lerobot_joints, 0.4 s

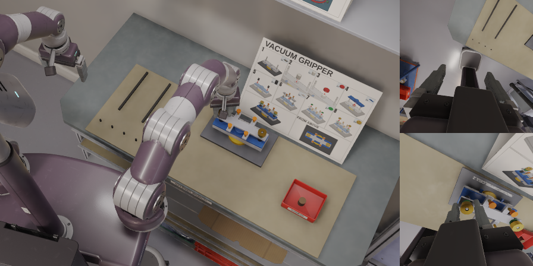R joints 14 58 25 61 0 37 -33, 534 -307 114, 0 0 -100, 34 -94 0, 36. L joints -8 1 28 102 0 49 7, 396 142 370, 0 0 -100, 0 -100 0, 94. Torso joints 920. Base. Camera -349 -407 1627, 46 9 -88, 25 -97 3
{"right_j1.pos": 13.9, "right_j2.pos": 57.8, "right_j3.pos": 24.7, "right_j4.pos": 60.5, "right_j5.pos": -0.3, "right_j6.pos": 36.9, "right_j7.pos": -33.5, "right_grip.pos": 39, "left_j1.pos": -7.7, "left_j2.pos": 0.5, "left_j3.pos": 28.2, "left_j4.pos": 102.1, "left_j5.pos": 0.3, "left_j6.pos": 48.8, "left_j7.pos": 7.5, "left_grip.pos": 100, "t1.pos": 920.2, "forward.pos": 0.0, "left.pos": 0.0, "turn_left.pos": 0.0}

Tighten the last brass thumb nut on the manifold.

{"right_j1.pos": 14.0, "right_j2.pos": 58.0, "right_j3.pos": 24.6, "right_j4.pos": 60.4, "right_j5.pos": -0.2, "right_j6.pos": 37.0, "right_j7.pos": -85.6, "right_grip.pos": 39, "left_j1.pos": -7.7, "left_j2.pos": 0.5, "left_j3.pos": 28.2, "left_j4.pos": 102.1, "left_j5.pos": 0.3, "left_j6.pos": 48.8, "left_j7.pos": 7.5, "left_grip.pos": 100, "t1.pos": 920.2, "forward.pos": 0.0, "left.pos": 0.0, "turn_left.pos": 0.0}
